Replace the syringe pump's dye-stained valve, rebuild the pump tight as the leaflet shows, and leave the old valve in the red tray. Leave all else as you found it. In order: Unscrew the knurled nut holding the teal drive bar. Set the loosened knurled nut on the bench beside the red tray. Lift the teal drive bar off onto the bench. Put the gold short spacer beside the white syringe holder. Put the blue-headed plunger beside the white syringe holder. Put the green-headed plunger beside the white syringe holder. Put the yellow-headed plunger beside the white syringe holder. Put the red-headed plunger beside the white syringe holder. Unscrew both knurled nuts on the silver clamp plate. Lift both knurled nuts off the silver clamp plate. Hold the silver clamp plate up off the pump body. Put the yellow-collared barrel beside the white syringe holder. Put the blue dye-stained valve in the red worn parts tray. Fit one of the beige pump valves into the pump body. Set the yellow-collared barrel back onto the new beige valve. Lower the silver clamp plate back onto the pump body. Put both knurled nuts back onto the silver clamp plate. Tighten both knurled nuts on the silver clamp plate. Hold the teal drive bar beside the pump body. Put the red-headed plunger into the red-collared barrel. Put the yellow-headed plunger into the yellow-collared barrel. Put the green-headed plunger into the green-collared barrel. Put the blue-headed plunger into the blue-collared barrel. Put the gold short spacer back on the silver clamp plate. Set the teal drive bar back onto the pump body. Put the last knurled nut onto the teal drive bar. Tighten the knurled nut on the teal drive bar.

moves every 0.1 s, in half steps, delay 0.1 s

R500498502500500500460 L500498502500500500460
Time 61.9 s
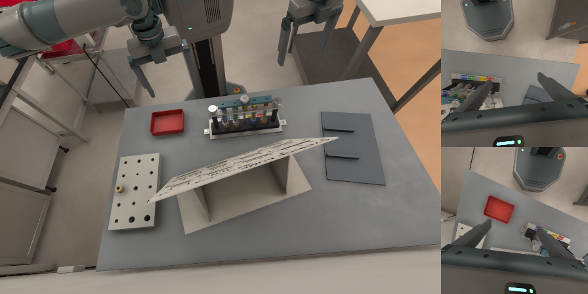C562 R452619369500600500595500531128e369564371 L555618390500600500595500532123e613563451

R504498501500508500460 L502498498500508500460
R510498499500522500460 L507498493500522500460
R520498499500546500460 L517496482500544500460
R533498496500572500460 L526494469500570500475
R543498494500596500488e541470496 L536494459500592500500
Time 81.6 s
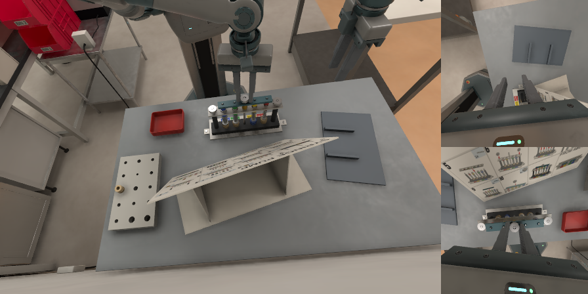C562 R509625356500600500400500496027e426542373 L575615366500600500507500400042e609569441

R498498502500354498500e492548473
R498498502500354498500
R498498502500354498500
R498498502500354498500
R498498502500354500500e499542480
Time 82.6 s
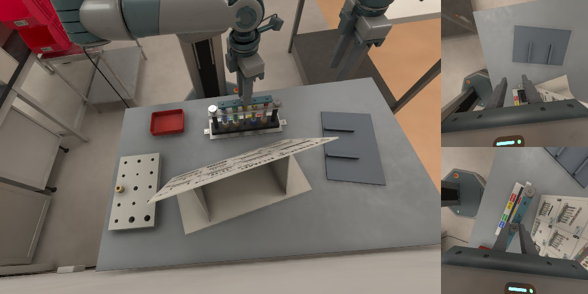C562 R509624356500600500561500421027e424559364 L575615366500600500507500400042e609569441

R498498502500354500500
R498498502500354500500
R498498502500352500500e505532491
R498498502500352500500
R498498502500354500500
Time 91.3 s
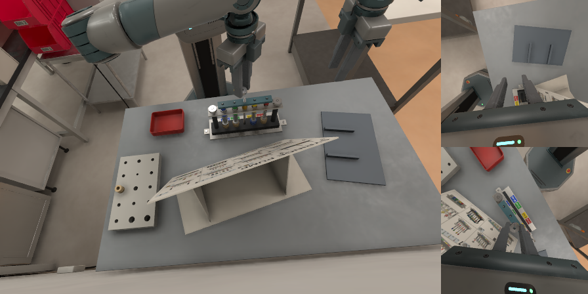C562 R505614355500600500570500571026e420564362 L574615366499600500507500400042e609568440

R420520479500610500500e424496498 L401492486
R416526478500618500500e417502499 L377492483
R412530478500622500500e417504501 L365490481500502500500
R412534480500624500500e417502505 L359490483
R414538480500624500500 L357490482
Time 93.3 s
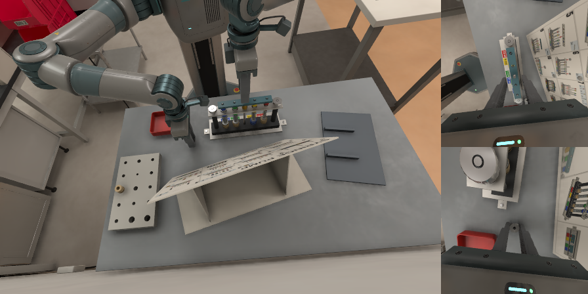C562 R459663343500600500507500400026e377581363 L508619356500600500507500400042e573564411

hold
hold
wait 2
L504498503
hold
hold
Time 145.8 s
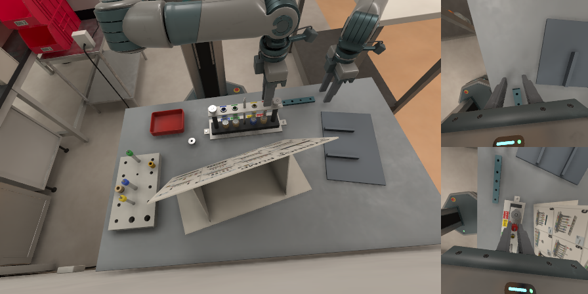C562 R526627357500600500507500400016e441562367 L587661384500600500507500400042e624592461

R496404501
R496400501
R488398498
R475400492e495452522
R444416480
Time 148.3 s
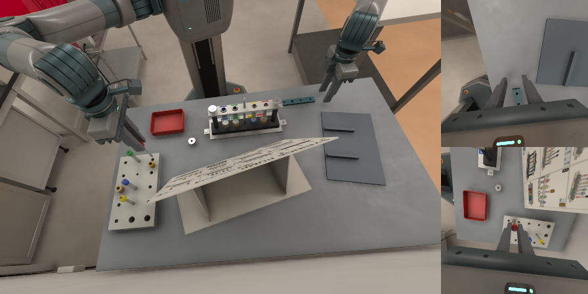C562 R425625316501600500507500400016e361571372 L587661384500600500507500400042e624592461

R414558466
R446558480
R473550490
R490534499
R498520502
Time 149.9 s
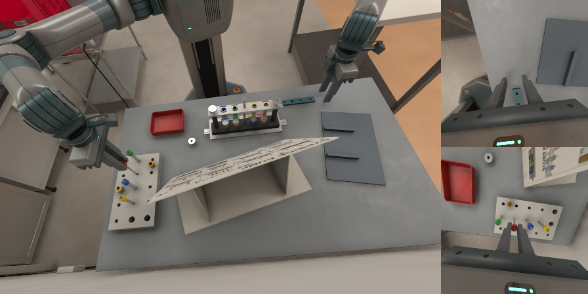C562 R413637311500600500507500400016e356578374 L587661384500600500507500400042e624592461

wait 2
R499504504
R499512504
R500514502
R500510502
hold
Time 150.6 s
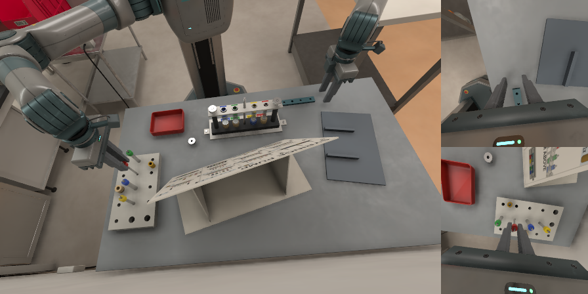C562 R413639311500600500507500400016e355579374 L587661384500600500507500400042e624592461

hold
hold
R500512502
R500522502
R500524502
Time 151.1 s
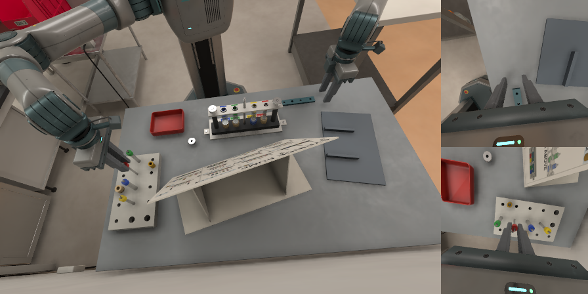C562 R413641311500600500507500400016e355580373 L587661384500600500507500400042e624592461

R500514502
R500506502
hold
hold
R500500502500500500518 L488488496500510500500
L477478491500522500500
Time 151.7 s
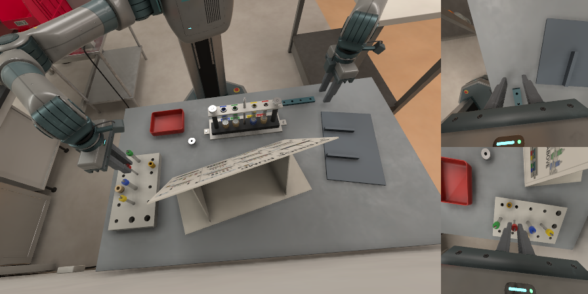C562 R413643311500600500507500400018e355581373 L587661384500600500505500400042e624592461

L454458480500544500500
R500496502 L437442471500562500500e471470444
R499480504e506486499 L422428463500578500500e463462432
R499462504 L415418458500586500500e456456425
R505436507500506500500 L409414457500590500500
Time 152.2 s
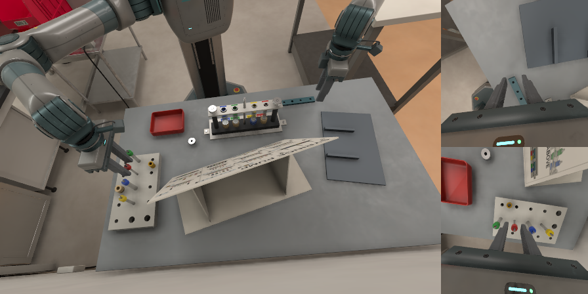C562 R413641311500600500507500400034e355580374 L574649378500600501463501407042e619586450

R514418512500516500510 L407412455500592500500
R539422526500540500500 L407414457500592500500
R563438541500566500500e531458492 L409416455500594500500
R585460556500588500500e538454491 L407420455500594502500
R598472566500602500500e542456490 L407424455500594502500
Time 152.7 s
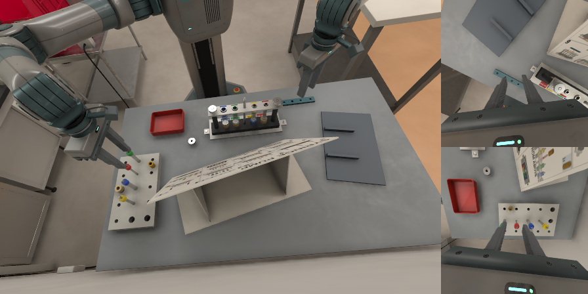C562 R422628316500600500475500403044e359571373 L555632368500600501413501450042e607577434

R603480571500610500500e548460486 L407436457500594502500
R607482571500614500500e553464485 L407448457500594500500
R607484571500614500500e559464484 L420474463500582500500
R609484572500614498500e565460485 L437500471498564500500
R609484572500616498500e571458486 L460522482498542502500
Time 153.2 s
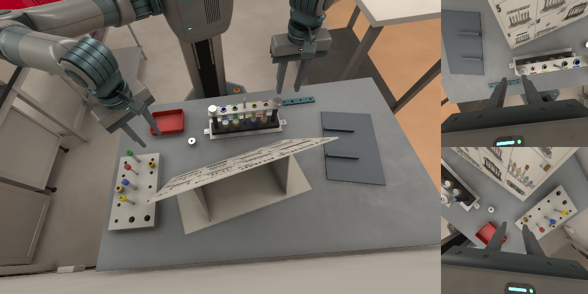C562 R442625329500600499418499443044e369563371 L539623360500600501400500505042e593573421

R613484574500618498500e576454488 L479530491498524502500
R613484576500620498500e584450491 L492526497
R615484576500620498500 L498518502
R611484574502620498500 L500508502500500500500
R609486574502618500500
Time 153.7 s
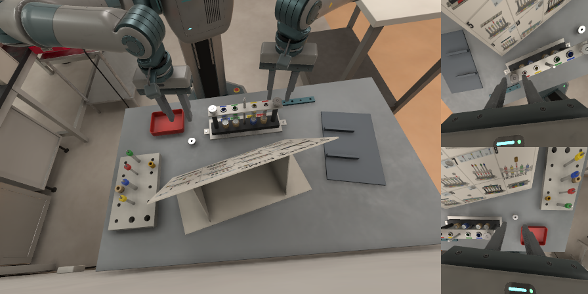C562 R467622345500600500405500531044e385552370 L535628358500600500402500520042e591576419

R596500564500602500500
R578520551500582500500
R552534535500556498500
R528538520500532498500
R511530510
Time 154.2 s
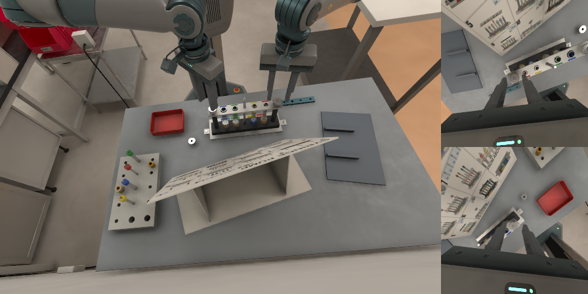C562 R482624354500600500434500575044e399547370 L535628358500600501402500519042e591576419

R501520504
Re504502499
hold
hold
hold
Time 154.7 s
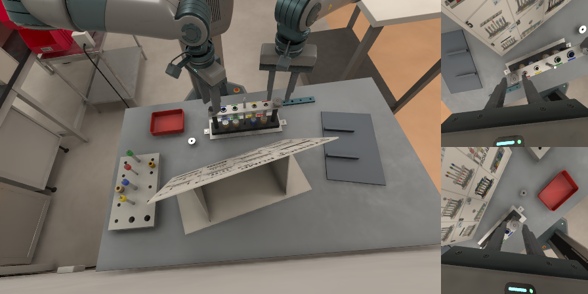C562 R483628355500600500437500578044e400547369 L535628358500600500402500519042e591576419

R500504502 L499502504
R500508502 L499506504
R500518502 L499516504
R500524502 L500522502
R500522502 L500522502
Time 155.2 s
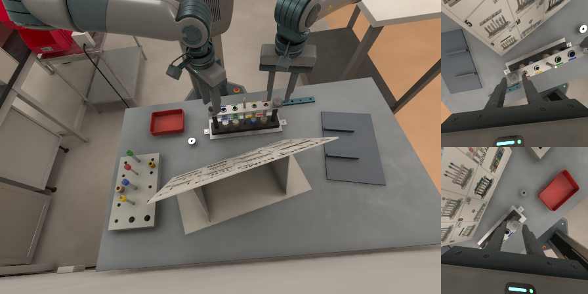C562 R483631355500600500437500578044e400548369 L535631358500600500402500519042e592578419

R500514502 L500514502
R498506502 L500506502
hold
hold
R500498502500500500460 L500498502500500500460
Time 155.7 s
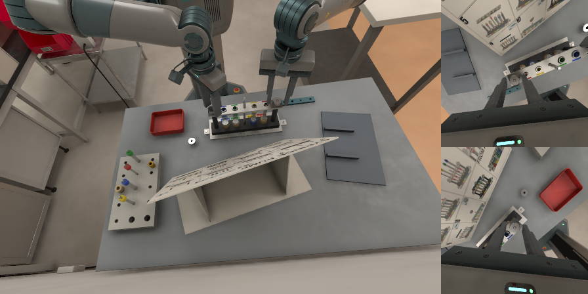C562 R482633355500600500437500577044e400549368 L535633358500600501402500519042e592579419

R500498502500500500460 L500498502500500500460
R500498502500500500473 L500498502500500500469
hold
R500498502500494500500 L500498502500492500500
R500498502500454500500 L500498502500454500500e498492500
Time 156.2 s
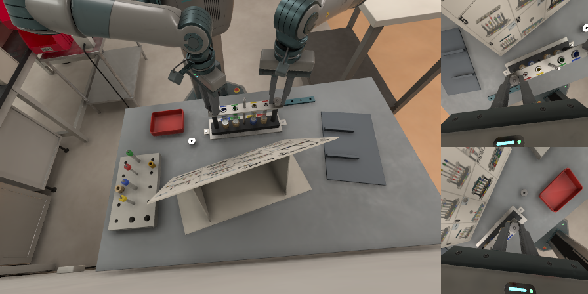C562 R482633355500600500437500577027e400549368 L535633358500600501402500519026e592579419

R500498502500408500500 L500498502500408500500
R500498502500374500500 L500498502500374500500
R500498502500360500500 L500498502500360500500e496480501
R500498502500356500500 L500498502500356498500
R500498502500354500500e498538486 L500498502500354498500
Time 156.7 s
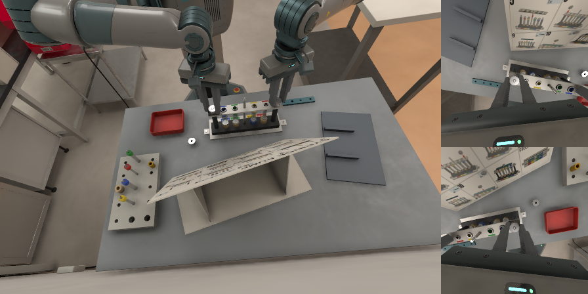C562 R482633355500600500400500508026e399556365 L535633358500600500418500442026e592575420

R500498502500354500500 L500498502500354498500
R500498502500354500500 L500498502500354498500e494480501
R500498502500354500500 L502498502500354498500
R500498502500354500500 L502498502500354498500
R500498502500354500500e502532488 L502498502500354498500e492480501
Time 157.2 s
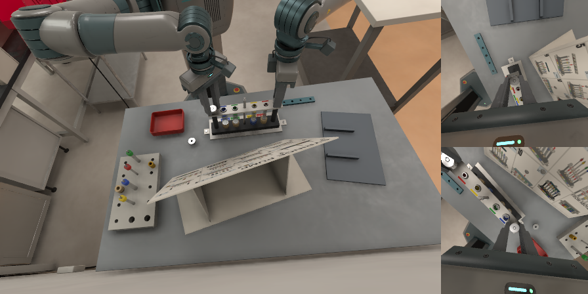C562 R482633355500600500452500413026e398563363 L535633358500600500519500402026e592571421

R500498502500354500500 L502498502502354498500
R500498502500354500500 L500498502502352498500e490476501
R500498502500352500500 L500498502502352500500
R500498502500352500500 L500498502500354500500e492474503
R500498502500354500500 L500498502500354500500
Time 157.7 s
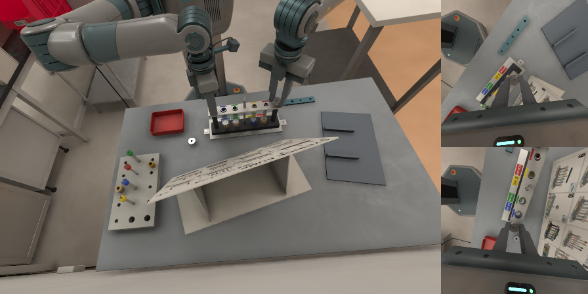C562 R482633355500600500542500409026e398569361 L535633358500600500590500457026e591566422

R500498502500354500500e505526493 L500498502500354500500
R500498502500354500500 L499498504500354500500
R500498502500354500500 L499498504500354500500e488472502
R500498502500354500500 L499498504500354500500
R500498502500354500500e505522495 L499498504500352500500
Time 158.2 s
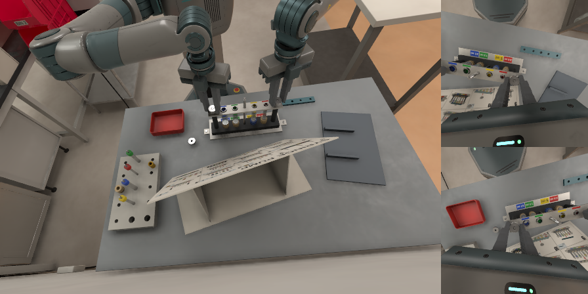C562 R482633355500600500600500491026e398574359 L535632358500600500583500556026e589560424

R500498502500352500500 L499498504500352500500
R500498502500352500500 L500498502500354500500e484468502
R500498502500360500500 L500498502500362500500
R500498502500400500500 L500498502500400500500
L500498502500444500500
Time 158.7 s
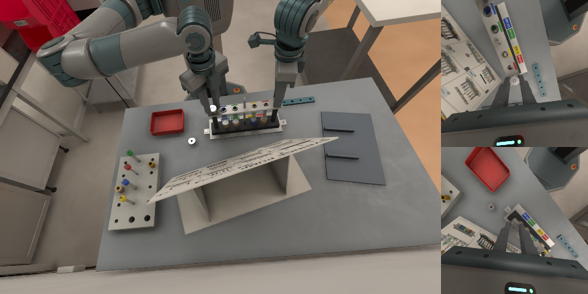C562 R482633355500600500560500580026e399578358 L535632358500600500495500600026e587554425

R500498502500478500500
hold
hold
hold
hold
R500498502500500500510 L500498502500500500510
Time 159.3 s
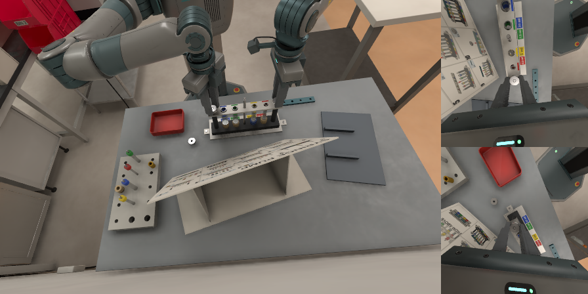C562 R482633355500600500556500583026e399579358 L535632358500600500490500599026e587553425

hold
hold
hold
R500498502498526500500 L499498504500524500500
R500498502498570500500 L499498504500570500500e503518492
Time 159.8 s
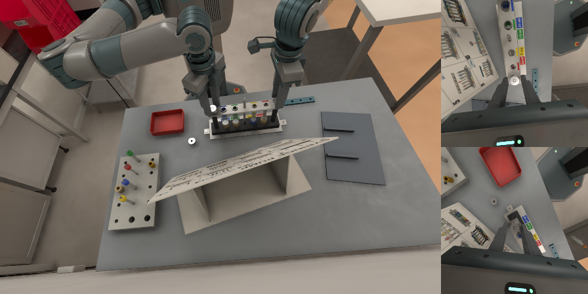C562 R482633355500600500558500581036e399579358 L535632358500600500493500600036e587554425

R500498502500610500500 L500498502500610500500
R500498502500634500500e499480504 L500498502500634500500
R500498502500642500500 L500498502500642500500
R500498502500646500500 L500500502500644500500e508534489
R500498502500646500500 L500498502500646500500
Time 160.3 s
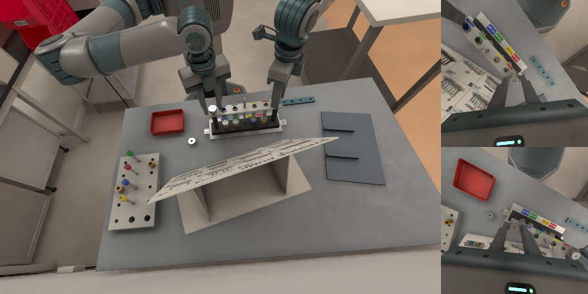C562 R482632355500600500600500507036e398575359 L535632358500600500572500569036e589560424

R500498502500646500500e499478506 L500498502500646500500
R500498502500646500500 L500498502500646500500e504534488
R500498502500646500500 L500500502500646500500
R500498502500646498500 L500498502500646500500e503528490
R500498502498646500500 L500498502500646500500
